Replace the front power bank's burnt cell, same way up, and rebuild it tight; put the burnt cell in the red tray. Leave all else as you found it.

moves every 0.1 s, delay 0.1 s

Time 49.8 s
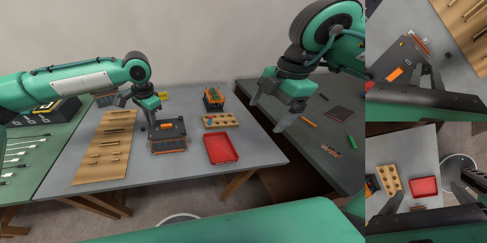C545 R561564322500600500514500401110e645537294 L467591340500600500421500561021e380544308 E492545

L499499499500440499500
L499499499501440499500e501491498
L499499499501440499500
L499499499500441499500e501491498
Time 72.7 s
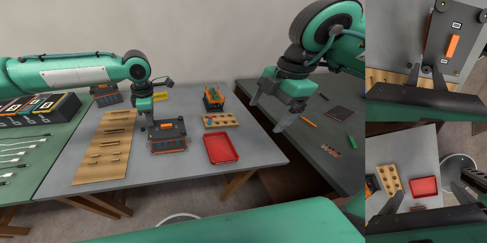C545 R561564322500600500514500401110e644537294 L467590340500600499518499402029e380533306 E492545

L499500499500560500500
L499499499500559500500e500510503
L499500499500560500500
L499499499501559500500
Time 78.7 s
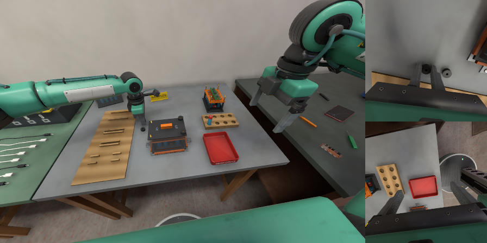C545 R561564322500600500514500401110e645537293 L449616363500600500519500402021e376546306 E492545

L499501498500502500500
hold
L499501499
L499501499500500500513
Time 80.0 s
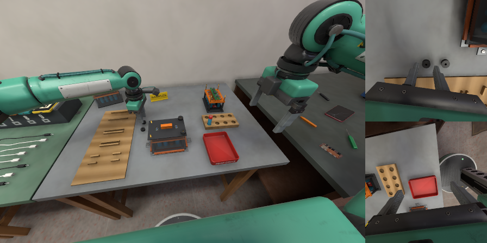C545 R561564322500600500514500401110e644537293 L449607363500600500486500401034e376544305 E492545

L505451495500546500500
L515460487500548501500e509486503
L526472479500548501500e512489506
L536484473500547500500e515494509
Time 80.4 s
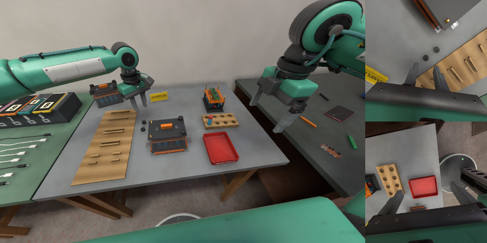C545 R561564322500600500514500401110e645537294 L453588360500600500427500432034e377537304 E492545

L541491469500547500500
L542494467500545500500
L542494467500545500500e523499514
L543494467500545500500e527498515
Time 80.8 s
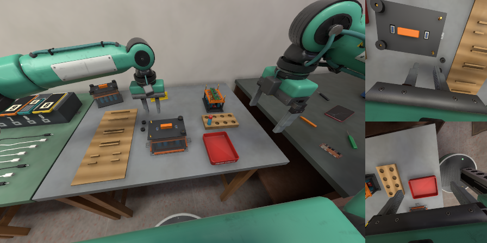C545 R561564322500600500514500401110e644537294 L471584347500600500400500496034e384535309 E492545

L543494468500545500500e528499515
L541494468500544500500
L540494469500543500500
L533496474499536500500
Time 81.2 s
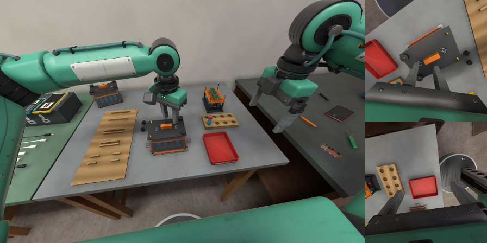C545 R561564322500600500514500401110e644537294 L490582333500600500420499559034e397534315 E492545

L524498480499529500500e523503509
L514504488500521499500e512504505
L505509494500514499500
L500507498500507500500
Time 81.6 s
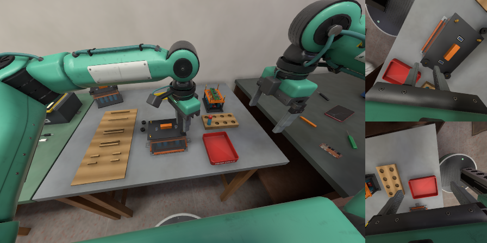C545 R560564322500600500514500401110e644537294 L499582326500600500449500586034e406535320 E492545

hold
L499499499500500500500
hold
L499501499
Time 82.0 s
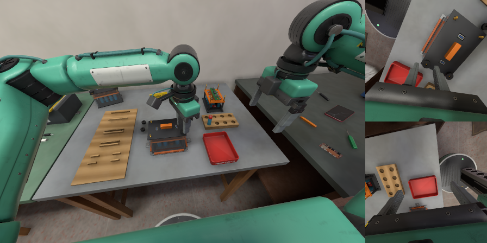C545 R560564322500600500514500401110e644537294 L499584326500600500453500588034e407537320 E492545

L498507499
L498512499
L499514499
L500513500
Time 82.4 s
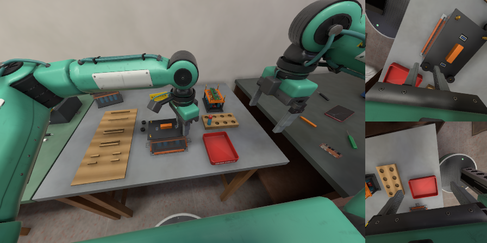C545 R560564322500600500514500401110e644537294 L499588326500600500453500588034e407538320 E492545

L500508499
L499502499500500500466
hold
L499499499
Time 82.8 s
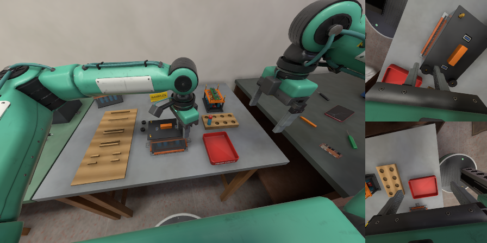C545 R560564322500600500514500401110e644537294 L499591326500600500453500588023e407541321 E492545

hold
L499499499500496499500
L499499499500476499500e499493498
L499499499500453500500
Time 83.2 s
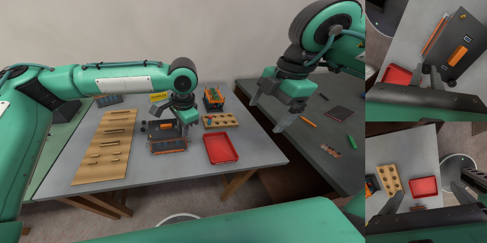C545 R560564322500600500514500401110e644537294 L499590326500600499447501585020e406541321 E492545

L499499499500442500500
L499499499500441500500e500487497
L499499499500441500500
L499499499500440500500e501485496
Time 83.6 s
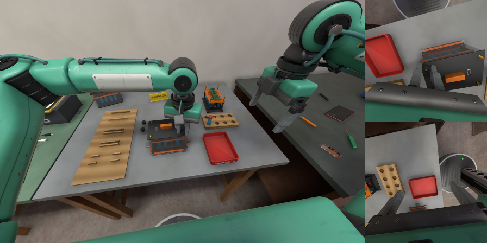C545 R560564322500600500514500401110e644537294 L499591326500600500404500527019e406536319 E492545

L499499499500441500500
L499499499500441500500e501486496
L499499499500440499500e502484495
L499499499500440499500
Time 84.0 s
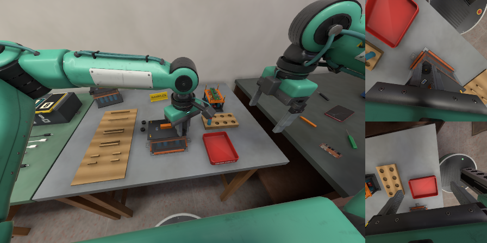C545 R560564322500600500514500401110e644537294 L499591326500600500426500433019e407529318 E492545

L499499499500440499500e502483494
L499499499500441500500
L499499499500440500500e504481493
L499499498500441500500
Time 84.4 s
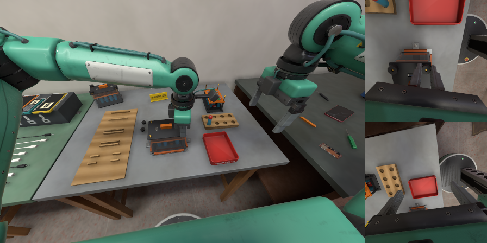C545 R560564322500600500514500401110e644537294 L499591326500600499506499400019e408521315 E492545

L499499498500440500500e505479491
L499499498500440500500
L499499498500440500500e508479490
L499499498500440500500
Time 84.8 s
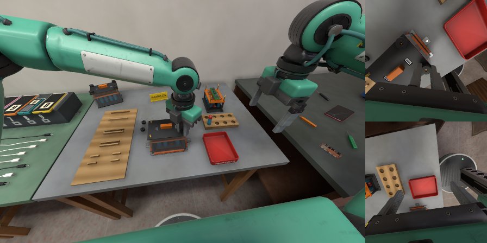C545 R560564322500600500514500401110e644537294 L499590326500600500582500443019e410512311 E492545

L499499498500440500500e510477489
L499499498500441500500
L499499498500441500500e513476486
L499499498500441500500
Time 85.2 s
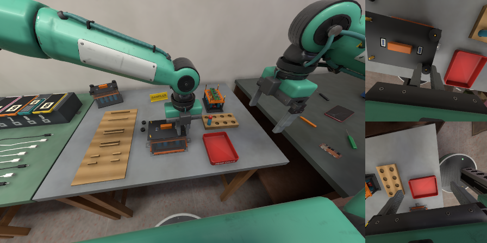C545 R560564322500600500514500401110e644537294 L499591326500600499596500529019e414503306 E492545

L499499498500440500500e517476484
L500499498500444500500
L500500498500465500500
L500500498501488500500
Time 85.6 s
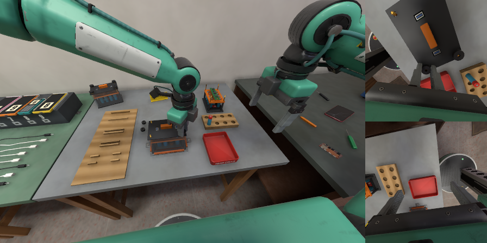C545 R560564322500600500514500401110e644537294 L499590326500600499543501590019e421492299 E492545

L499500499
hold
L499500499500501500510
hold
